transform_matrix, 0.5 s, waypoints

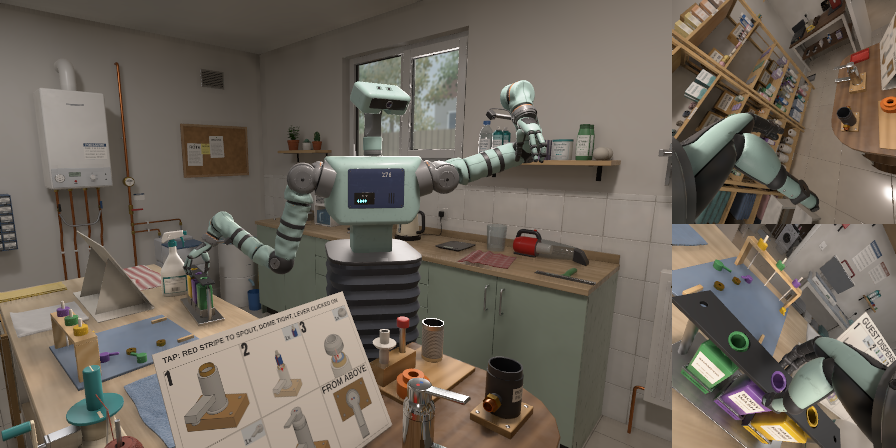R -92 -630 146, -3 -2 -100, 46 -89 0, 37, tips 13 15 104, 18 64 105, 4 64 105. L 317 366 561, 0 0 -100, -100 0 0, 81, tips 13 10 103, 18 -89 104, 3 -90 105. Base. Camera 1360 -246 571, -98 9 -17, 9 100 -1
right matrix: 0.885 0.464 -0.027 -0.092 0.464 -0.886 -0.015 -0.630 -0.031 0.001 -1.000 0.146; gripper: 0.037; thumb: 0.013 0.015 0.104; index: 0.018 0.064 0.105; middle: 0.004 0.064 0.105
left matrix: 0.000 -1.000 0.002 0.317 -1.000 0.000 -0.001 0.366 0.001 -0.002 -1.000 0.561; gripper: 0.081; thumb: 0.013 0.010 0.103; index: 0.018 -0.089 0.104; middle: 0.003 -0.090 0.105
base: 0.000 0.000 0.000

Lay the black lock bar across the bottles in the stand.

right matrix: 0.885 0.464 -0.034 -0.092 0.464 -0.886 -0.019 -0.629 -0.039 0.001 -0.999 0.129; gripper: 0.022; thumb: 0.015 0.036 0.099; index: 0.017 0.049 0.102; middle: 0.004 0.057 0.103
left matrix: 0.000 -1.000 0.003 0.317 -1.000 0.000 0.000 0.367 0.000 -0.003 -1.000 0.561
